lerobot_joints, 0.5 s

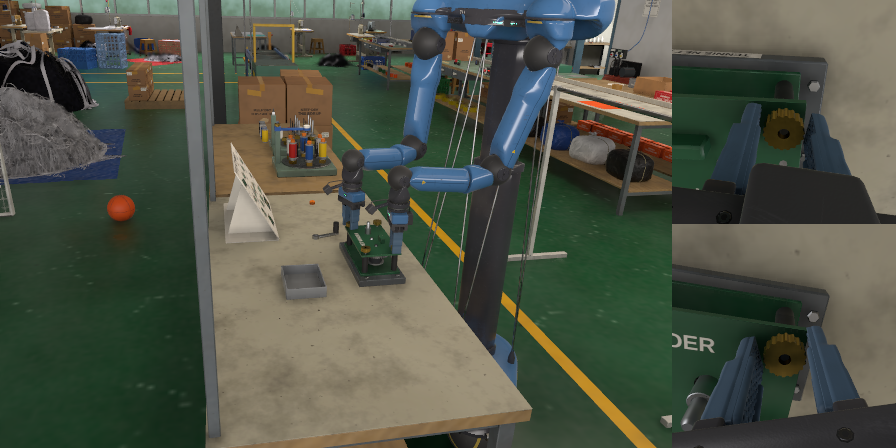R joints -3 1 97 0 -98 -167, 439 -201 909, 0 0 -100, -18 -98 0, 36. L joints -26 11 84 0 -96 167, 464 30 910, 0 0 -100, 62 78 0, 36. Torso joints 824. Base. Camera 1689 1078 1621, -63 -68 -37, -74 67 3
{"right_j1.pos": -2.5, "right_j2.pos": 0.5, "right_j3.pos": 97.3, "right_j4.pos": -0.2, "right_j5.pos": -97.8, "right_j6.pos": -167.1, "right_grip.pos": 38, "left_j1.pos": -25.8, "left_j2.pos": 11.4, "left_j3.pos": 84.0, "left_j4.pos": 0.0, "left_j5.pos": -95.6, "left_j6.pos": 167.5, "left_grip.pos": 38, "t1.pos": 824.5, "forward.pos": 0.0, "left.pos": 0.0, "turn_left.pos": 0.0}

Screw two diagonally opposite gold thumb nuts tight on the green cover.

{"right_j1.pos": -2.6, "right_j2.pos": 0.5, "right_j3.pos": 97.3, "right_j4.pos": -0.2, "right_j5.pos": -97.9, "right_j6.pos": -165.9, "right_grip.pos": 0, "left_j1.pos": -25.8, "left_j2.pos": 11.4, "left_j3.pos": 84.0, "left_j4.pos": 0.0, "left_j5.pos": -95.6, "left_j6.pos": 166.3, "left_grip.pos": 0, "t1.pos": 824.5, "forward.pos": 0.0, "left.pos": 0.0, "turn_left.pos": 0.0}
